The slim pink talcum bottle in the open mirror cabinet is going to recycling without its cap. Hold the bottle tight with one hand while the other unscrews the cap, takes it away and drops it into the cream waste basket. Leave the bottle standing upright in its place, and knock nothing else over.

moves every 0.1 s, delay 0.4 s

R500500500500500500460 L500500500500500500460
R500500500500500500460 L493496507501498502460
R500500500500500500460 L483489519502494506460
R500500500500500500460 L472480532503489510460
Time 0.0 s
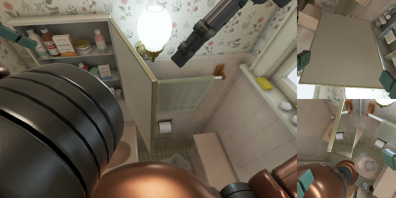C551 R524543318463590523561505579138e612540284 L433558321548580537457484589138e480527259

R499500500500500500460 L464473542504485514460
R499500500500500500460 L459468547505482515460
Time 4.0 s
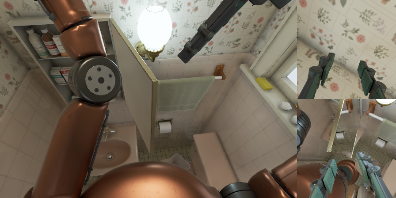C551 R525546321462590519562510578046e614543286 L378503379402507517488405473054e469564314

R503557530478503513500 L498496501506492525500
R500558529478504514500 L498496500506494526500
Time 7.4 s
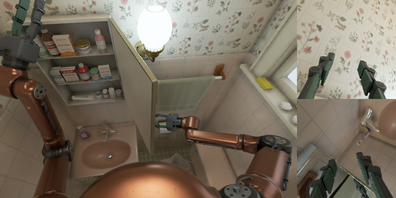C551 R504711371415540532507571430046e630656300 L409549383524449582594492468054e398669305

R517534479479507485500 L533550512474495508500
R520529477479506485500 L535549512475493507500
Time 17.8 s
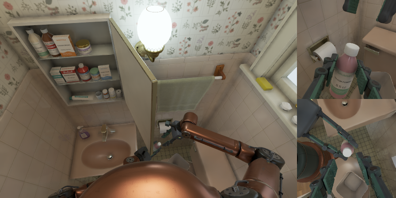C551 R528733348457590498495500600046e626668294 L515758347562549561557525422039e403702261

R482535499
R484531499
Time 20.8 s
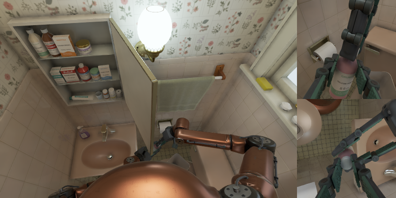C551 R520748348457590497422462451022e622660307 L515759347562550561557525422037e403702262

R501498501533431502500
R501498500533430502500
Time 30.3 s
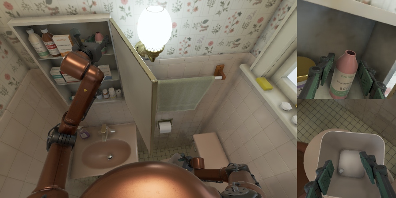C551 R564830336465591521547497588060e607692285 L442593416507517598600500492054e405656316

R501455491 L496490443
R501454491 L496490442
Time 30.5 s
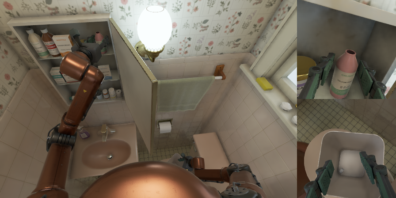C551 R564828335465591521547497588060e610690284 L442593413507517598600500492054e404657315

R501456491 L496490444
R500463492 L496492454
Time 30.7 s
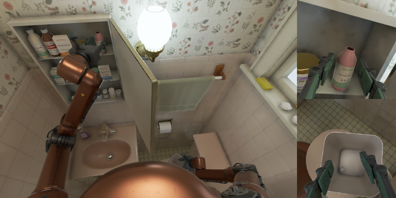C551 R564822334466591522547497588060e616686283 L442592406507517598600500492054e403658314

R500476495 L497495470
hold
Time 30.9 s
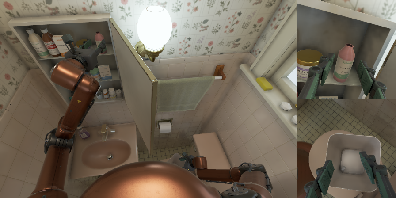C551 R565815333466591522547497588060e621681282 L441590397507517598600500492054e402659313

hold
L500499499
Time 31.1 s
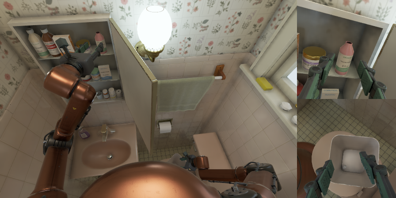C551 R565808332466591522547497588060e626676282 L440589389507517598600500492054e401659313

hold
hold
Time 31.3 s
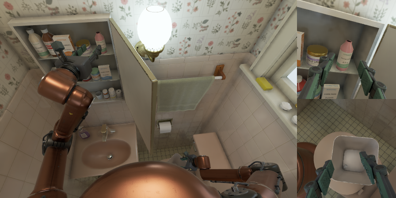C551 R565806331466591522547497588060e628674282 L440588386507517598600500492054e400658313

L500500499
hold
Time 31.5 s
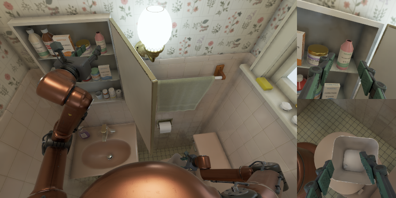C551 R565805331465591522547497588060e628674282 L440588385507517598600500492054e400658313

L500501499
hold
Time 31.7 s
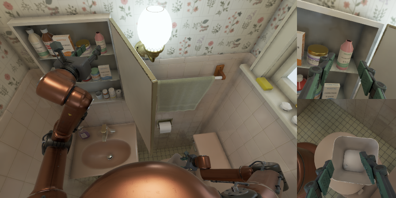C551 R565805331465591521547497588060e628674282 L440588385507517598600500493054e400658313

hold
hold
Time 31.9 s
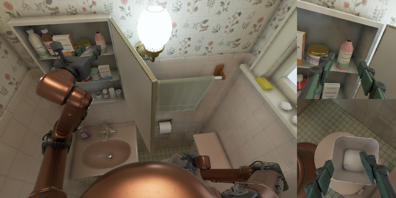C551 R565805331465591521547497588060e628674282 L440588385507517598600500493054e400658313

hold
hold
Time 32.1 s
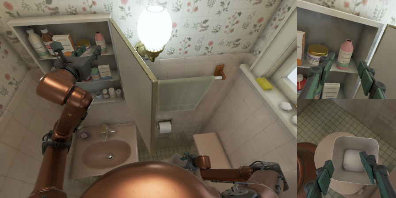C551 R565805331465591521547497588060e628674282 L440588385507517598600500492054e400658313

hold
hold
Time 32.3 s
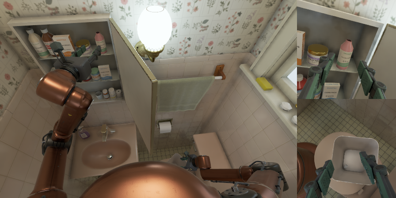C551 R565805331465591521547497588060e628674282 L440588385507517598600500493054e400658313

hold
hold
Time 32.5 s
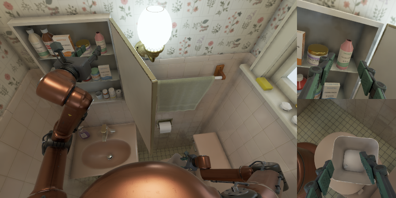C551 R565805331465591521547497588060e628674282 L440588385507517598600500492054e400658313

hold
hold
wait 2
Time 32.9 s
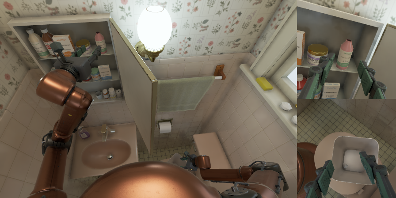C551 R565805331465591521547497588060e628674282 L440588385507517598600500492054e400658313

hold
hold
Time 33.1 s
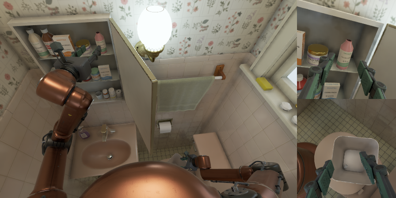C551 R565805331465591521547497588060e628674282 L440588385507517598600500492054e400658313

hold
hold
hold
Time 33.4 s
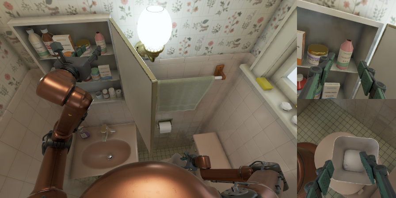C551 R565805331465591521547497588060e628674282 L440588385507517598600500492054e400658313

hold
hold
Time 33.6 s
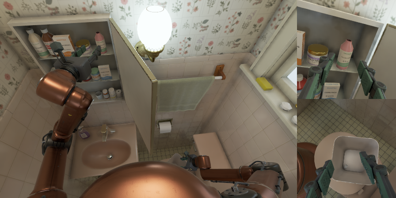C551 R565805331465591521547497588060e628674282 L440588385507517598600500492054e400658313

done
